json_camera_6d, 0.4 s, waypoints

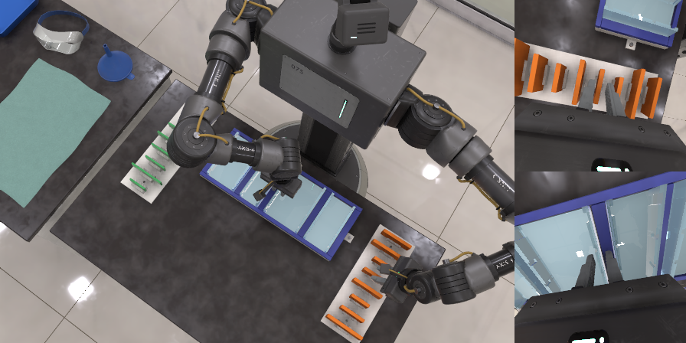R 66 54 1489, -1 32 95, -83 -53 18, 20. L 335 283 1374, -37 6 93, 56 -78 28, 20. Base. Camera 1454, 1 -32 -95
{"right": {"position": [0.066, 0.054, 1.489], "rotation": [-0.563, 0.781, -0.271, -0.826, -0.535, 0.178], "gripper": 0.020}, "left": {"position": [0.335, 0.283, 1.374], "rotation": [-0.739, -0.623, -0.257, 0.562, -0.780, 0.276], "gripper": 0.020}, "base": [0.000, 0.000, 0.000]}

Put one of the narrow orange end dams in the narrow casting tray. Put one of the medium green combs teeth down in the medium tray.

{"right": {"position": [0.065, 0.048, 1.471], "rotation": [-0.559, 0.782, -0.274, -0.829, -0.530, 0.178], "gripper": 0.020}, "left": {"position": [0.335, 0.283, 1.374], "rotation": [-0.739, -0.623, -0.257, 0.562, -0.780, 0.275], "gripper": 0.020}, "base": [0.000, 0.000, 0.000]}
